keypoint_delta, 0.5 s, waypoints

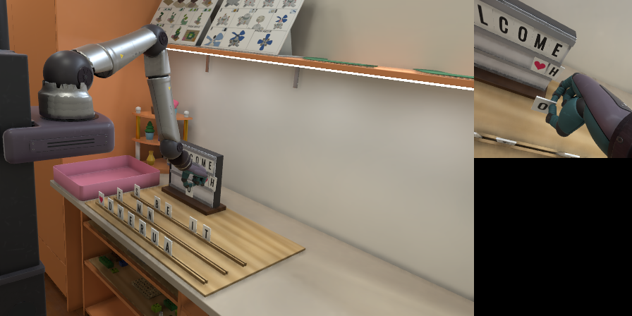R -122 554 1451, -6 97 24, 81 -9 58, 0, tips 18 37 106, 20 51 108, 6 45 63, -10 42 57, -22 42 51. Base. Camera 696, 2 28 96, 100 -8 0

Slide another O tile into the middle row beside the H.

R616494522501501501501501501t502516490i503485489m500500500r500501499l500500500 B500500500
